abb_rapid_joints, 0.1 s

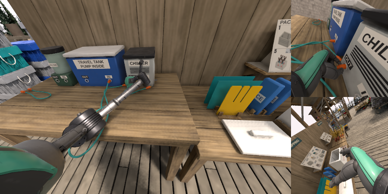R joints 58 119 16 125 85 -99 138, 327 -396 529, 92 -1 -39, -5 -100 -7, 96, tips 15 -12 123, 21 106 124, 4 106 125, -13 107 122, -28 104 102. L joints 61 24 -39 67 -15 -88 141, 725 360 67, 77 21 -61, 26 -97 0, 0, tips 16 -40 123, 15 -67 127, 6 -44 69, -10 -41 62, -21 -40 55. Torso joints 214. Base. Head 20 30. Camera 154 32 425, 73 30 -62, 34 -94 -5
T_ROB_R: MoveAbsJ [58.1,119.2,16.5,125.1,85.3,-99.3,137.5], vmax, fine, tool0;
T_ROB_R: g_MoveTo 96.0;
T_ROB_R: Set_thumb [14.9,-12.0,123.1];
T_ROB_R: Set_index [21.1,105.6,124.2];
T_ROB_R: Set_middle [3.9,106.3,125.3];
T_ROB_R: Set_ring [-12.5,106.7,121.6];
T_ROB_R: Set_little [-28.1,104.4,102.2];
T_ROB_L: MoveAbsJ [61.5,23.7,-39.4,66.9,-14.8,-88.1,140.9], vmax, fine, tool0;
T_ROB_L: g_MoveTo 0.1;
T_ROB_L: Set_thumb [15.7,-40.0,123.0];
T_ROB_L: Set_index [15.4,-66.8,126.7];
T_ROB_L: Set_middle [6.1,-43.6,69.4];
T_ROB_L: Set_ring [-9.6,-40.9,61.5];
T_ROB_L: Set_little [-21.5,-39.9,55.5];
Set_torso [213.7];
Set_base [0.0,0.0,0.0];
Set_head [20.1,29.7];

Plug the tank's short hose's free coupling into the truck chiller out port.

T_ROB_R: MoveAbsJ [58.1,119.1,16.3,125.0,85.2,-99.2,137.5], vmax, fine, tool0;
T_ROB_L: MoveAbsJ [61.3,23.7,-39.5,67.3,-15.0,-88.4,141.0], vmax, fine, tool0;
T_ROB_L: Set_thumb [16.7,-51.0,119.0];
T_ROB_L: Set_index [18.4,-43.8,119.7];
T_ROB_L: Set_middle [6.1,-43.5,67.8];
T_ROB_L: Set_ring [-9.6,-40.9,61.6];
T_ROB_L: Set_little [-21.5,-39.9,54.5];
Set_base [0.2,0.1,0.0];
